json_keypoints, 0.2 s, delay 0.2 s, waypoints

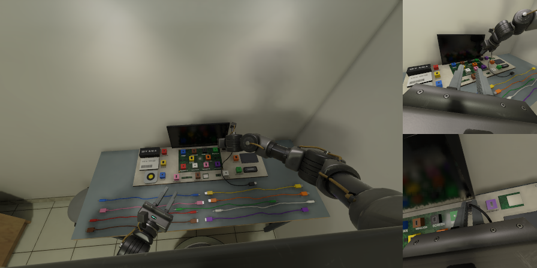R 639 -184 80, 59 0 -81, -1 -100 0, 11. L 347 94 191, 87 -47 -16, -49 -86 -14, 29. Base. Head -5 52. Camera 125 -6 827, 61 -5 -79, -9 -100 0
{"right": {"points": [567.7, -183.7, 177.0, 638.7, -168.9, 80.2, 638.6, -199.6, 80.2]}, "left": {"points": [242.4, 150.6, 209.5, 334.7, 73.3, 187.4, 358.6, 115.2, 194.2]}, "base": [0.0, 0.0, 0.000], "head": [-0.086, 0.906]}

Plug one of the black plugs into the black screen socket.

{"right": {"points": [567.7, -183.8, 169.0, 638.7, -174.3, 72.2, 638.6, -194.3, 72.2]}, "left": {"points": [243.1, 149.9, 209.5, 335.4, 72.6, 187.1, 359.3, 114.5, 193.8]}, "base": [0.2, 0.0, 0.001], "head": [-0.075, 0.903]}
